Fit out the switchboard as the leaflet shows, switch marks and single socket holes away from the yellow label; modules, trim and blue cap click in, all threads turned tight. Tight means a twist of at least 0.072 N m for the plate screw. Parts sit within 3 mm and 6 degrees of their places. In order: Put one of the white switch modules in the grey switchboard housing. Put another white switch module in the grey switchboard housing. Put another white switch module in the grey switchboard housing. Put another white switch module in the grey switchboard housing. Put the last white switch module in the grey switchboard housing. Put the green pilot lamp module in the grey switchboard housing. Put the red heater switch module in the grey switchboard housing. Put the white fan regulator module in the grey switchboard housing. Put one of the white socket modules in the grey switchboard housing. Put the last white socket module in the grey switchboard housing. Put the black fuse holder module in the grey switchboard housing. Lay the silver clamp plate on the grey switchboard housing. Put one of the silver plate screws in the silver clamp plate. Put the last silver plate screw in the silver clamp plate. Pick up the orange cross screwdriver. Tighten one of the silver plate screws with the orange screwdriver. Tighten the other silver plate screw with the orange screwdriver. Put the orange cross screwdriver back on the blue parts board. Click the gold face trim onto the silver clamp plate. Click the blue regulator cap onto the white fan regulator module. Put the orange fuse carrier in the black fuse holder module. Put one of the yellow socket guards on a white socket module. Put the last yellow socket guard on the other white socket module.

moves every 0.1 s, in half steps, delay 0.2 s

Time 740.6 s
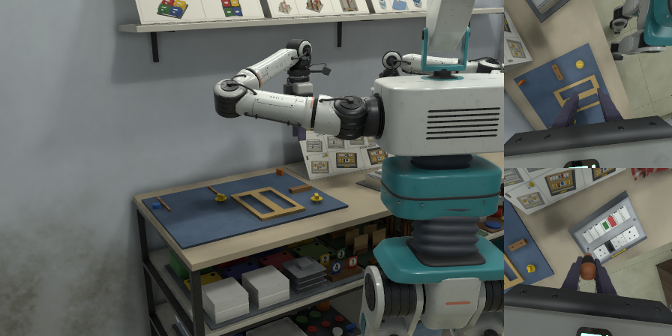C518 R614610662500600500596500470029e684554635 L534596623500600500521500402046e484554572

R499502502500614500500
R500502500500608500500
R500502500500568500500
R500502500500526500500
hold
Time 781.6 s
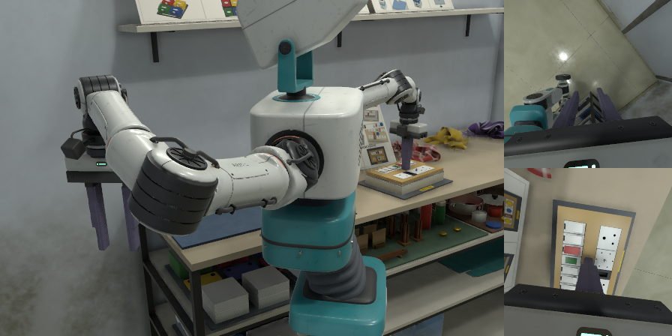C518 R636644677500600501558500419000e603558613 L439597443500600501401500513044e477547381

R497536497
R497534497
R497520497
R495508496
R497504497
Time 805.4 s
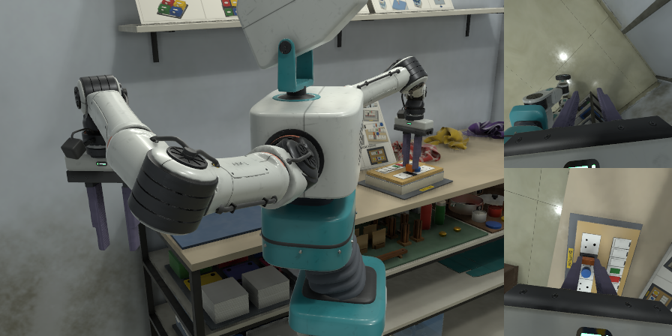C518 R637639665500600500442500581029e609547600 L439597444500600500401500513044e477547381

R500506500
hold
hold
hold
R500504500
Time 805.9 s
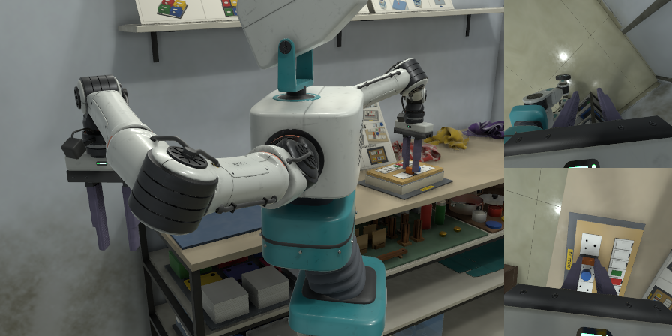C518 R637641665500600500442500581029e609549600 L439597444500600500401500513044e477547381

R500510500
R500514500
R500514500
hold
hold
hold
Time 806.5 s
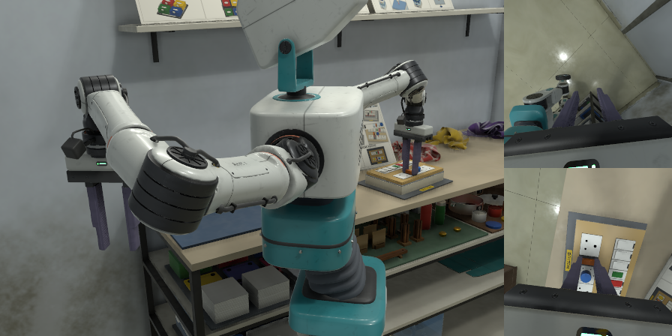C518 R637643665500600500442500581029e610550600 L439597444500600500401500513044e477547381

R500506500500500500511
hold
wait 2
R500492500
R500476500
R488462497
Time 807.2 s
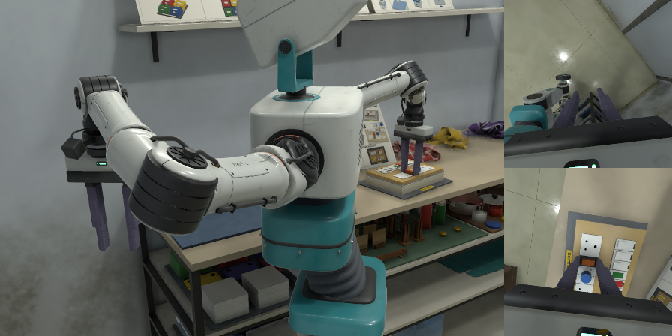C518 R637643665500600500442500581040e610550600 L439597444500600500401500513044e477547381

R469456493500502500500
R443466488
R413482486500504500500e482436484
R391496482500504500500e463420500
R378500476499504502500e447414512
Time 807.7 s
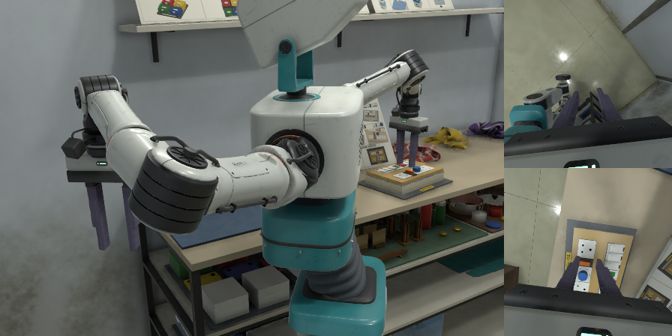C518 R627635664500600500443500582040e607537596 L439597444500600500401500513044e477547381

R375500473499504502500e439422516
R375500473499504502500e439434516
R375500473499506502500e439446516
R375500473e441454517
R373500470499504502500
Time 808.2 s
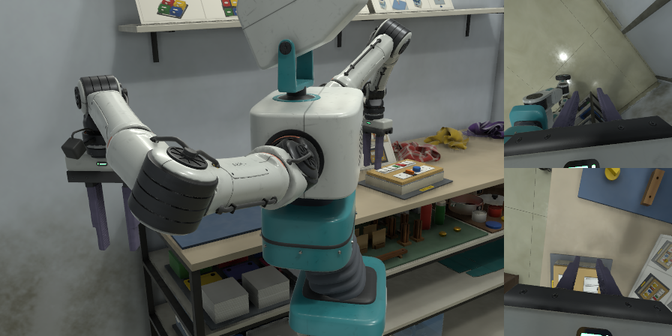C518 R598634658501600500446500584040e594520599 L439597444500600500401500513044e477547381

R374500469499504502500
R376500467499504502500
R376500467499504502500
R375500465501504502500
R375500465501504502500
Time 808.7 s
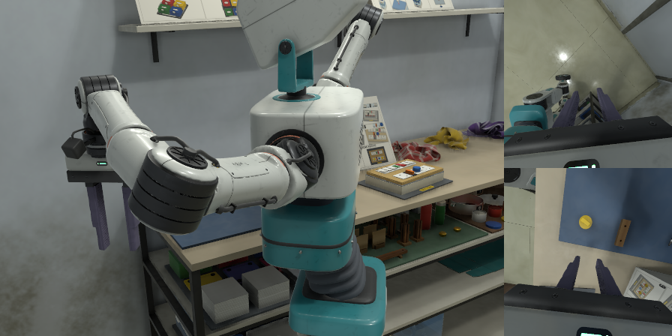C518 R560634648501600500450501586040e572507605 L439597444500600500401500513044e477547381

R377498463499506502500
R377498463e434492514
R376500461499504504500e440498514
R377500459501504504500e450506517
R382500461501504502500e462514525
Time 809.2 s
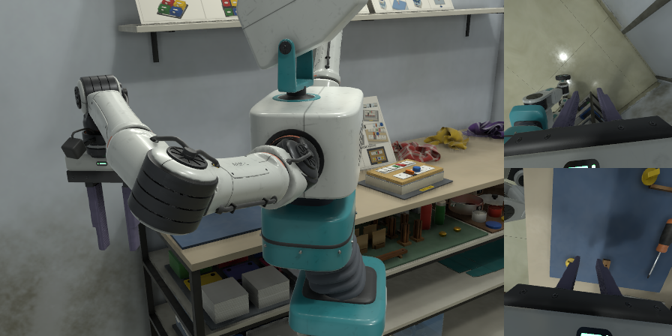C518 R527635638502600500453501588040e551503610 L439597444500600500401500513044e477547381

R389500465499504502500e472524534
R411506475e478528535
R440514485501502504500e483526531
R467514493e492520523
R486506498e499510510
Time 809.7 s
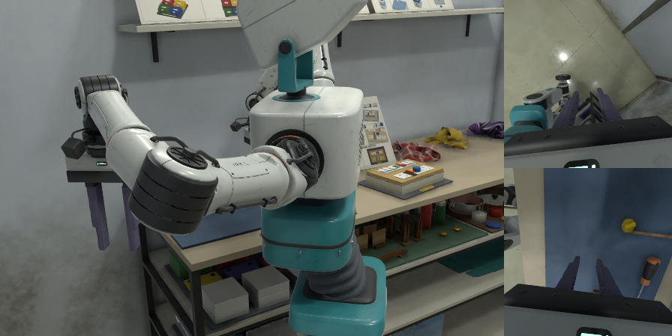C518 R500636628502600500456501590040e541509617 L439597444500600500401500513044e477547381

hold
hold
hold
hold
R499500502
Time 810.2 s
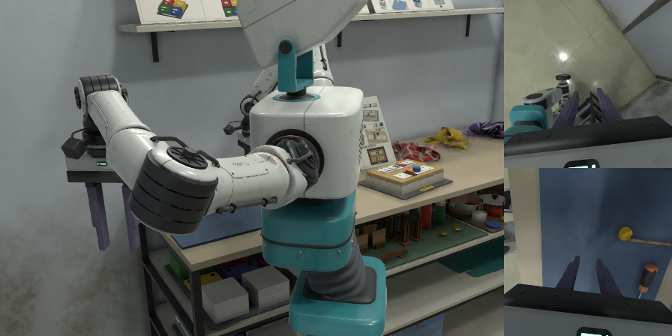C518 R497637627500600500457500590040e541510618 L439597444500600500401500513044e477547381

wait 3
B500500496
B500500485
B500500469
R503500503 L499500502 B500500454
B500500442
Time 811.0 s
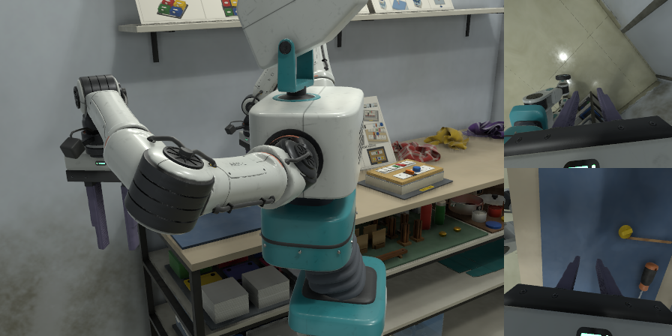C518 R500637628500600500460500591040e547510618 L437597447500600500401500516044e471547384

R502500501 L499500502 B500500434
B500500431
B500500433
B500500439
B500500449
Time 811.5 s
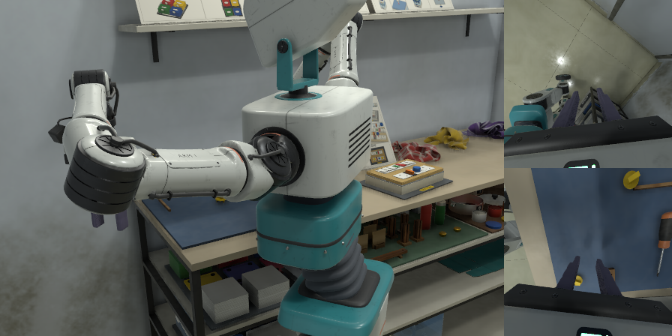C518 R531637634500600500482500598040e575510613 L427597472500600500408500538044e445547404

B500500462
B500500478
R498500499 L501500498
R496500499
hold
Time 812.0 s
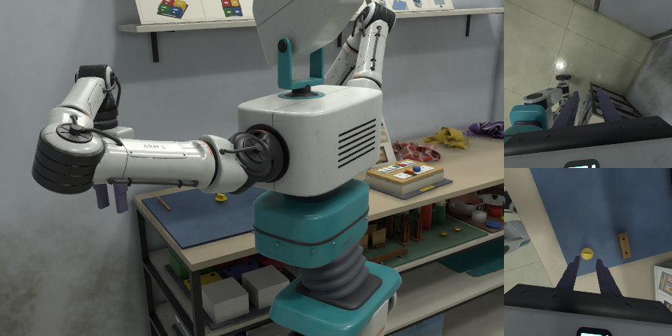C518 R551637634500600500497500600040e588510608 L424597489500600500414500551044e433547417

hold
L500500500
hold
hold
R499518498e500512515
R495536496500502500500e501526527
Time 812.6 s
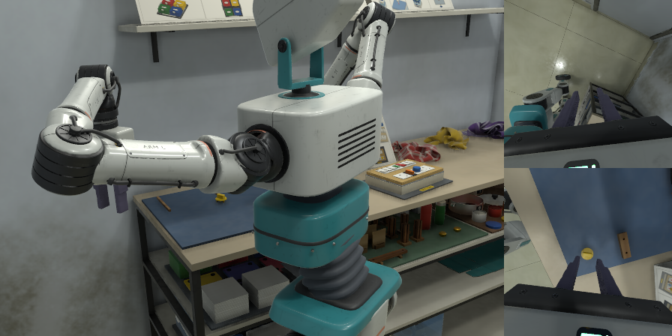C518 R550637634500600500496500600040e587510608 L424597489500600500414500551044e434547416

R497550497e502540538
R498556499e495540538
R500544500
R500528500
R498512499
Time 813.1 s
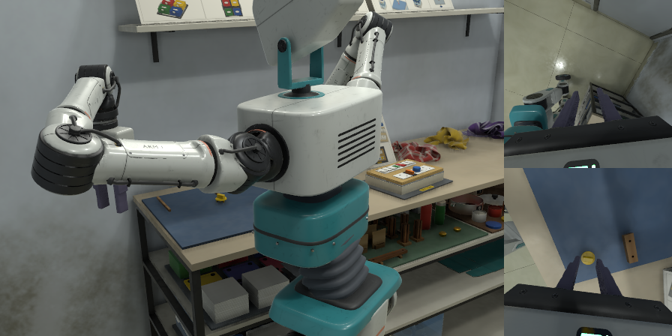C518 R549649633500600500497500600040e586519617 L424597489500600500414500551044e434547416

R500504500
hold
hold
R500500500500500500460
hold
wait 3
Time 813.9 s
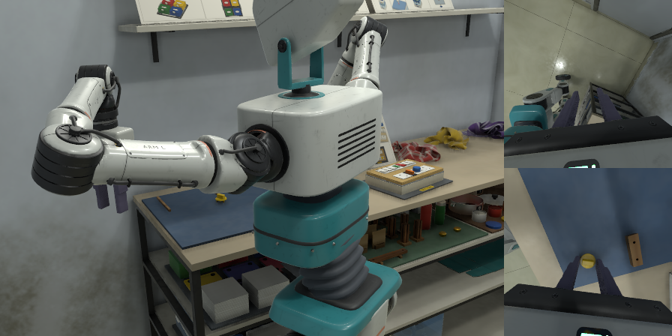C518 R549651633500600500497500600040e585519618 L424597489500600500414500551044e434547416

hold
R500490500
R500476500
R502454501500502500500
R506430502500504500500e552476456
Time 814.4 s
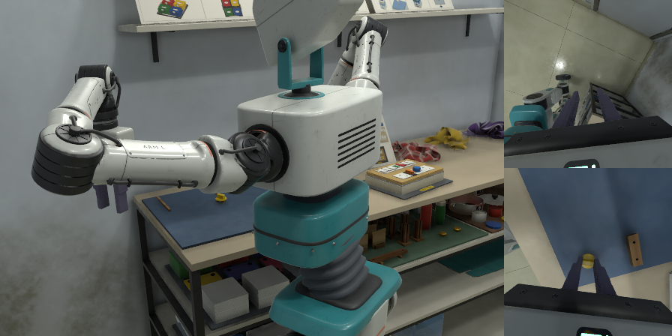C518 R549650634500600500497500600027e586518616 L424597489500600500414500551044e434547416

R517424505500516500500e566480450
R537436510498534499500e567490453
R559458519498554499500e554494457
R580482527499574498500e544496463
R593496530501586498500e536500467
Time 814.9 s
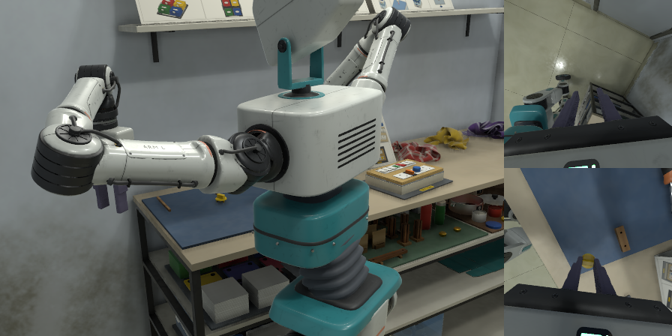C518 R555633635499600500516500599027e602514604 L424597489500600500414500551044e434547416

R598502534501590498500
R600500535501592498500
R600500535501594498500
R601500533501592498500
R601500533501592498500
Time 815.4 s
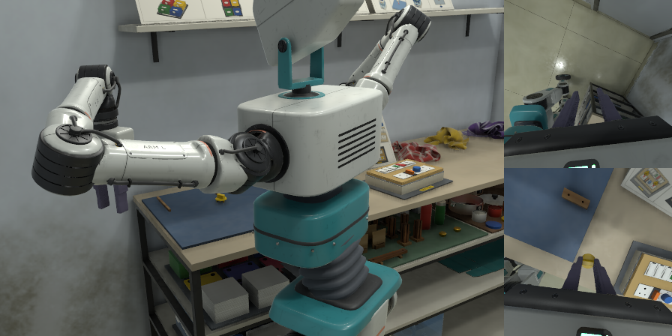C518 R581632644499600500584501554027e609512596 L424597489500600500414500551044e434547416

R600498535501592498500
R600500535501592498500
R599500532501592498500
R597500532501590498500
R586504528501580498500
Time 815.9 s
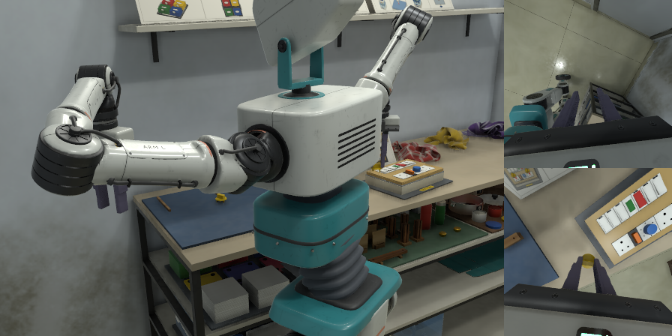C518 R608632653499600500595501469027e610514598 L424597489500600500414500551044e434547416

R568508523500564500500
R548514516501544498500
R527522508501524498500
R512520503
R504510501500502500500
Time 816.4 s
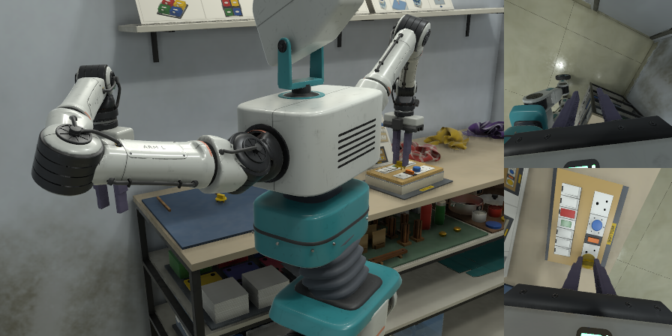C518 R627634659500600500560500420027e611520603 L424597489500600500414500551044e434547416

hold
R498500499
hold
hold
hold
hold
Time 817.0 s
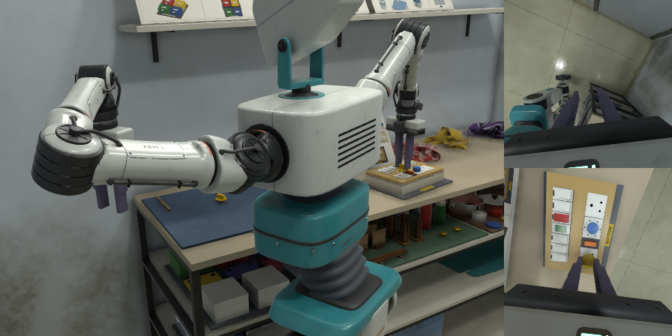C518 R628636659500600500559500419027e611521604 L424597489500600500414500551044e434547416

R501510502
R501520502
R501520502
R502512501
R502506501
R500504500
R500504500
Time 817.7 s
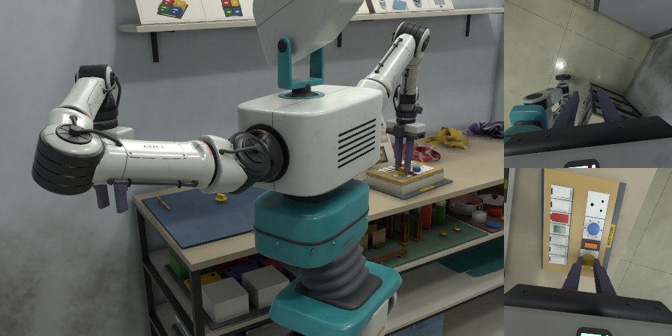C518 R628640659500600500559500419027e611523605 L424597489500600500414500551044e434547416

hold
hold
hold
R500502500
R500506500
R500510500
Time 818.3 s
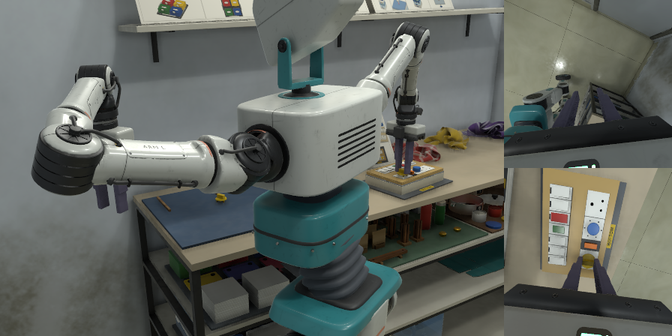C518 R628641660500600500559500419027e612523606 L424597489500600500414500551044e434547416

R500512500
R500508500
hold
hold
R500504500500500500513
hold
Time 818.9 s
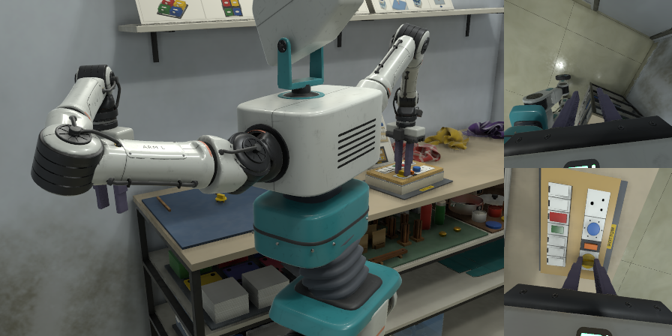C518 R628642660500600500559500419027e612524606 L424597489500600500414500551044e434547416

hold
hold
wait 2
R500496500
R500490500
R500482500
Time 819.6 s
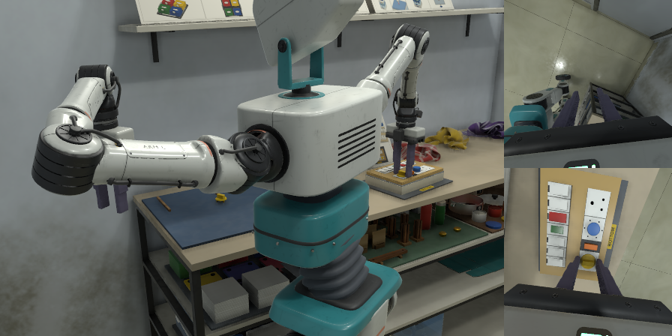C518 R628643660500600500559500419040e612525606 L424597489500600500414500551044e434547416

R500478500
R500478500
R498486499
hold
hold
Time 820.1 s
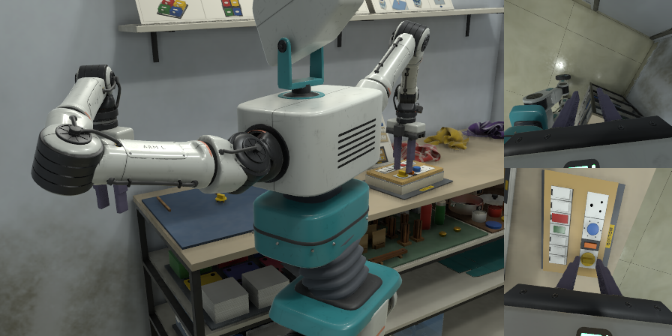C518 R628638660500600500559500419040e611522605 L424597489500600500414500551044e434547416

hold
Re510504494
Re525510484
Re535516479
Re538520477
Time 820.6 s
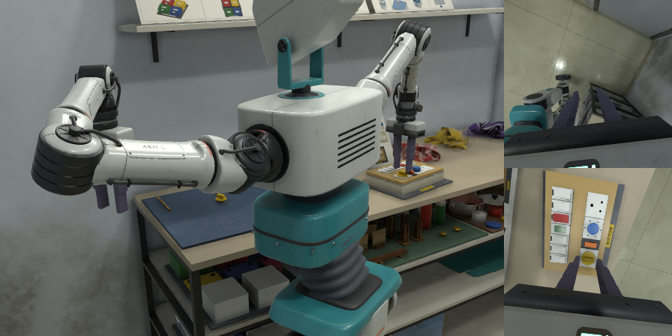C518 R628638659500600500559500419040e614523603 L424597489500600500414500551044e434547416

Re538524477
Re535526479
Re535528479
Re535530479
Re533534480
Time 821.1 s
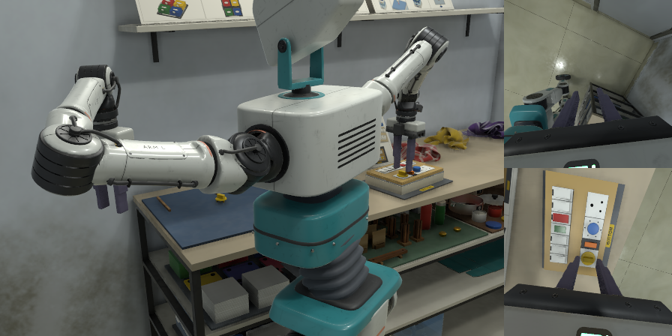C518 R628638660500600500559500419040e624529597 L424597489500600500414500551044e434547416

Re531536480
Re530540482
Re528540483
Re526542482
Re523544484
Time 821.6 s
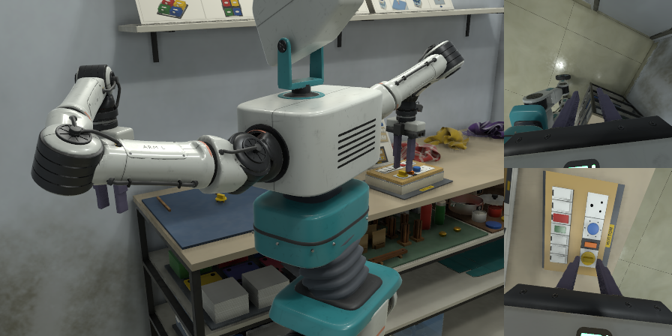C518 R628638659500600500559500419040e632539591 L424597489500600500414500551044e434547416

Re523552486
Re520554487
Re516550488
Re510540493
hold
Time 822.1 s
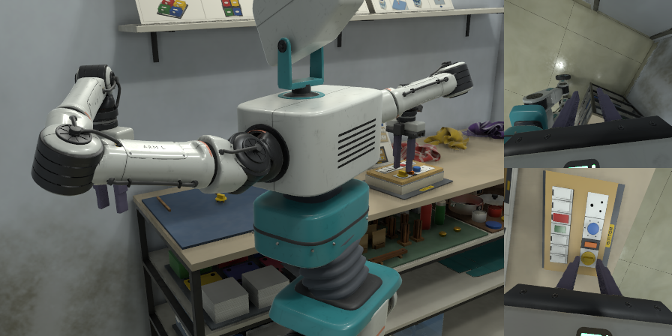C518 R628638660500600500559500419040e638553587 L424597489500600500414500551044e434548416

hold
hold
hold
R485500500500490500500
R466500497500478500500
R434500492500460500500
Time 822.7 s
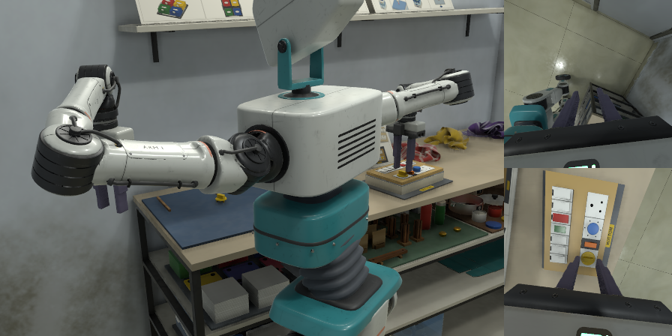C518 R628638659500600500559500419040e638555587 L424597489500600500414500551044e434548416

R405500490500442500500e497506512
R383500488500428500500e491510524
R373500485500422500500e483506537
R369500484500420500500e479510544
R369500484499418502500e473514553
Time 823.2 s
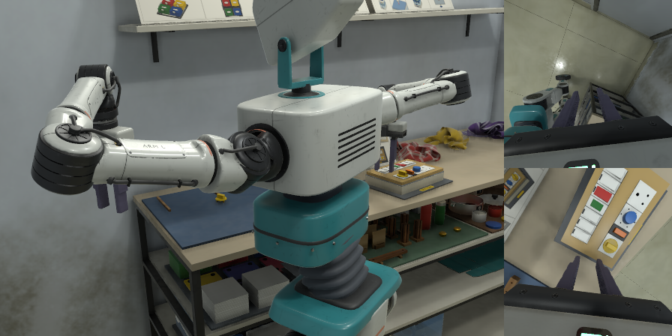C518 R604638657500600500591500458040e636556592 L424597489500600500414500551044e434547416

R369500484499418502500e467518559
R369500484499420502500
R369500486500420500500
R369502484498420499500
R369500484499420502500
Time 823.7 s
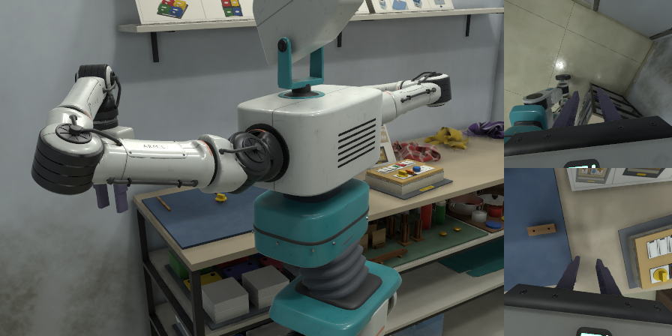C518 R568638653500600501594500534040e625560609 L424597489500600500414500551044e434547416

R369500486499420502500
R371500484500420500500
R371500486500420500500
R369500486499420502500
R369500484499420502500e387522541
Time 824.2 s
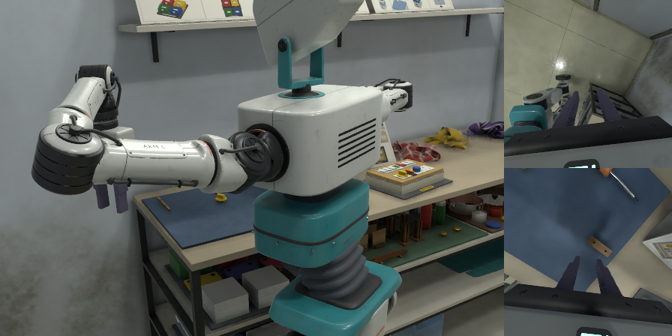C518 R533638649501600500544500590040e601569628 L424597489500600500414500551044e434547416

R369500484501420502500e383512531
R369500486502418501500
R369500486502418501500
R371500484499420502500
R382502485499426502500
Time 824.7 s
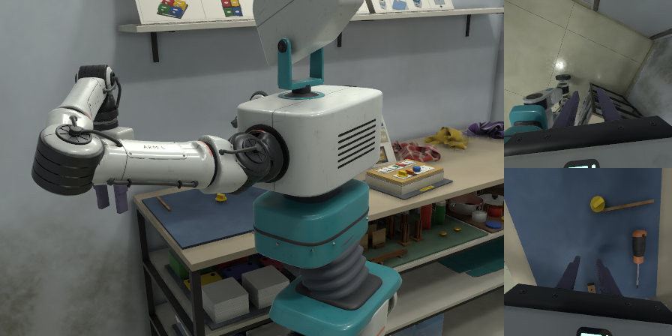C518 R497638645501600500468500595040e567573636 L424597489500600500414500551044e434547416

R396504487501434502500
R423512493501452502500
R453518497501472502500
R479516500501488502500
hold
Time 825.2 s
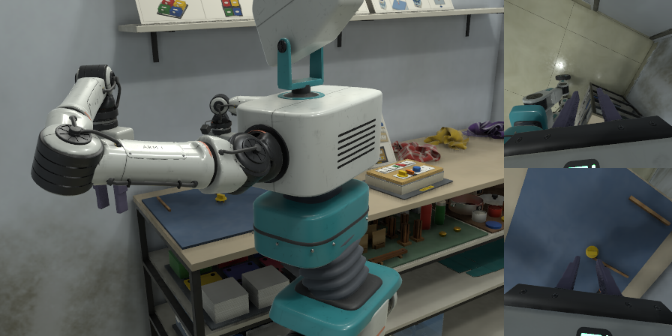C518 R471639641501600499423501563040e545574632 L424597489500600500414500551044e434547416

hold
R502500501500500500500
R500500500
hold
hold
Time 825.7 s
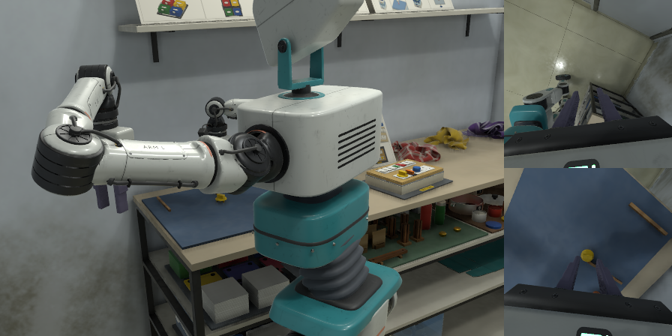C518 R468641641500600500419500559040e543575631 L424597489500600500414500551044e434547416

hold
R501524498500498500500
R502548494500496500500
R501550496500496500500
R500536500
R500520500
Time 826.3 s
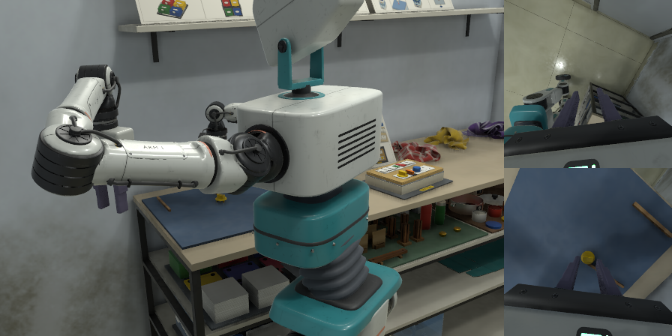C518 R468647641500600500418500557040e543578631 L424597489500600500414500551044e434548416

hold
hold
R500500500
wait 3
R498500499
hold
hold
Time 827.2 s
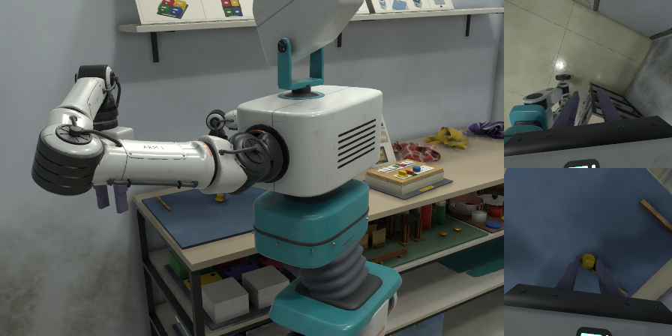C518 R468651641500600500418500557040e542579631 L424597489500600500414500551044e434548416

hold
R500500500500500500460
hold
hold
hold
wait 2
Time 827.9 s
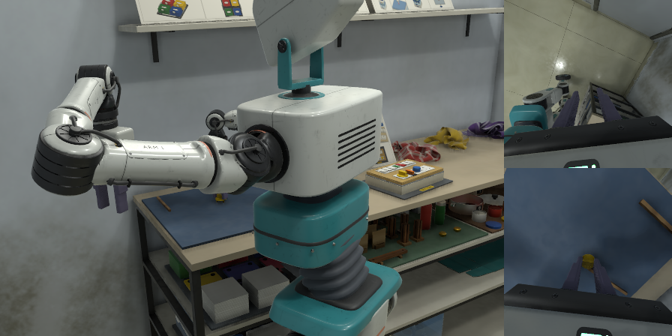C518 R468651641500600500418500557027e542579631 L424597489500600500414500551044e434547416

R501492498
R501476498
R504450501500502500500
R510422503500504500500
R527418506500514500500
R555436511500530500500
R584460518498546499500
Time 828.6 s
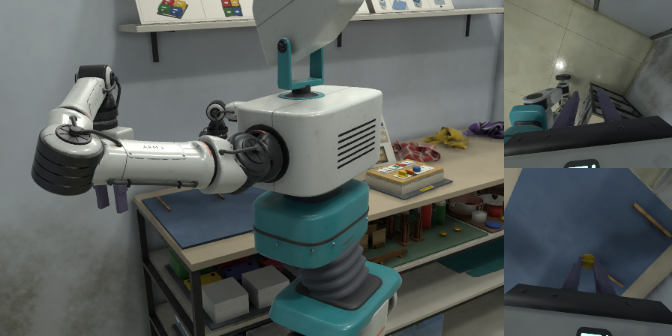C518 R469641641499600500419499558027e544575632 L424597489500600500414500551044e434547416

R610484523499558498500
R624498525499564498500
R628502526498568499500
R627500528498570499500
R627500528498568499500
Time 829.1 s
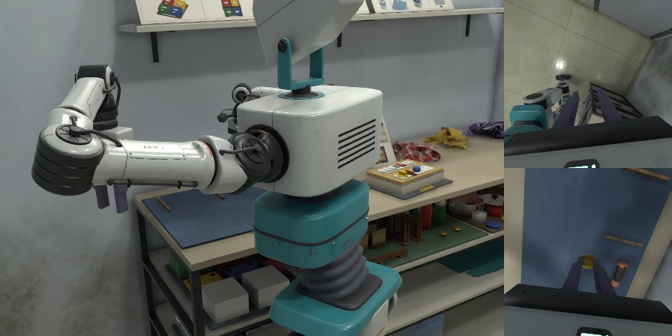C518 R496631646500600501458499591027e574571635 L424597489500600500414500551044e434548416

R628502526499568498500
R628502526499568498500
R628500526498568499500
R628500526500568500500
R627500528501568498500
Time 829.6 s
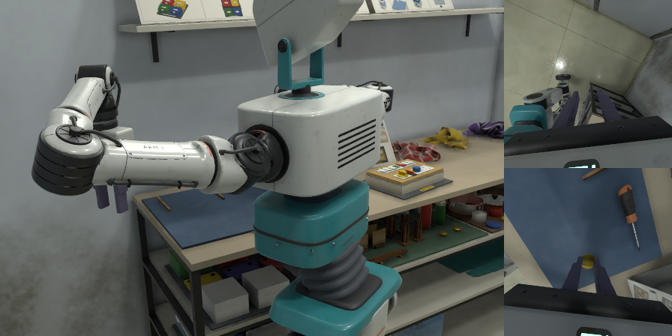C518 R531631653500600500522500598027e605567626 L424597489500600500414500551044e434548416

R627500528499568498500
R627500528500568500500e566484442
R628500526500568500500
R628500526500568500500
R628502526501568498500
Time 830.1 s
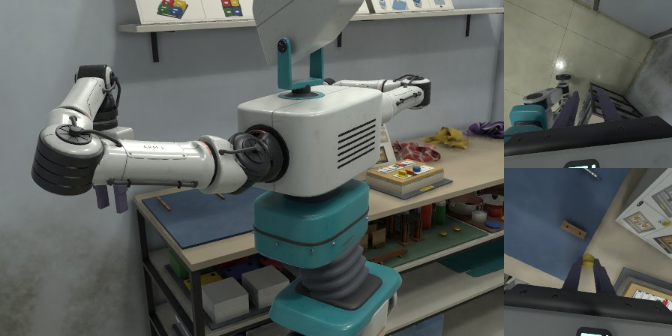C518 R566631661499600500577501564027e625562610 L424597489500600500414500551044e434547416

R625500527501568498500
R627500528501568498500e521494469
R627500528501568498500e518502472
R628500526501568498500
R628500526501568498500
